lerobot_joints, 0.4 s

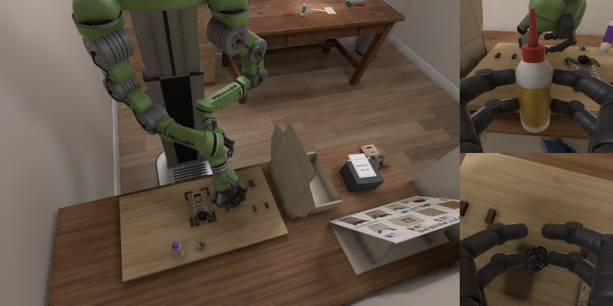R joints -36 -5 52 66 141 94 -101, 566 104 71, 57 18 -80, 31 -95 0, 12, tips 18 -15 128, 18 13 127, -18 20 130, -18 -20 130. L joints -64 -54 23 120 78 80 -26, 378 109 95, 98 5 -17, 6 -100 0, 31, tips 19 21 131, 18 -26 130, -18 -25 131, -18 22 131. Torso joints 674. Base. Camera 879 -49 899, -53 20 -82, 28 96 6
{"right_j1.pos": -36.5, "right_j2.pos": -5.2, "right_j3.pos": 52.2, "right_j4.pos": 66.4, "right_j5.pos": 140.8, "right_j6.pos": 93.7, "right_j7.pos": -100.5, "right_grip.pos": 10, "right_thumb_x.pos": 18.4, "right_thumb_y.pos": -15.4, "right_thumb_z.pos": 128.5, "right_index_x.pos": 18.4, "right_index_y.pos": 13.1, "right_index_z.pos": 127.0, "right_middle_x.pos": -18.4, "right_middle_y.pos": 19.8, "right_middle_z.pos": 129.7, "right_ring_x.pos": -18.4, "right_ring_y.pos": -19.6, "right_ring_z.pos": 129.7, "left_j1.pos": -64.0, "left_j2.pos": -53.8, "left_j3.pos": 23.1, "left_j4.pos": 120.1, "left_j5.pos": 77.9, "left_j6.pos": 79.7, "left_j7.pos": -26.2, "left_grip.pos": 25, "left_thumb_x.pos": 18.6, "left_thumb_y.pos": 20.9, "left_thumb_z.pos": 131.5, "left_index_x.pos": 18.4, "left_index_y.pos": -26.3, "left_index_z.pos": 130.0, "left_middle_x.pos": -18.4, "left_middle_y.pos": -24.6, "left_middle_z.pos": 130.6, "left_ring_x.pos": -18.4, "left_ring_y.pos": 22.4, "left_ring_z.pos": 130.7, "t1.pos": 674.3, "forward.pos": 0.0, "left.pos": 0.0, "turn_left.pos": 0.0}

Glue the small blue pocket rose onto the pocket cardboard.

{"right_j1.pos": -31.7, "right_j2.pos": -20.5, "right_j3.pos": 57.5, "right_j4.pos": 79.2, "right_j5.pos": 137.8, "right_j6.pos": 98.1, "right_j7.pos": -101.6, "right_grip.pos": 10, "right_thumb_x.pos": 18.4, "right_thumb_y.pos": -15.4, "right_thumb_z.pos": 128.5, "right_index_x.pos": 18.4, "right_index_y.pos": 12.9, "right_index_z.pos": 126.8, "right_middle_x.pos": -18.4, "right_middle_y.pos": 13.3, "right_middle_z.pos": 127.2, "right_ring_x.pos": -18.4, "right_ring_y.pos": -12.6, "right_ring_z.pos": 127.2, "left_j1.pos": -63.8, "left_j2.pos": -53.7, "left_j3.pos": 23.2, "left_j4.pos": 120.0, "left_j5.pos": 78.0, "left_j6.pos": 79.6, "left_j7.pos": -26.2, "left_grip.pos": 13, "left_thumb_x.pos": 18.4, "left_thumb_y.pos": 10.2, "left_thumb_z.pos": 126.2, "left_index_x.pos": 20.4, "left_index_y.pos": -13.3, "left_index_z.pos": 125.0, "left_middle_x.pos": -16.4, "left_middle_y.pos": -13.6, "left_middle_z.pos": 126.6, "left_ring_x.pos": -16.4, "left_ring_y.pos": 14.5, "left_ring_z.pos": 126.9, "t1.pos": 674.3, "forward.pos": 0.0, "left.pos": -0.1, "turn_left.pos": 0.0}
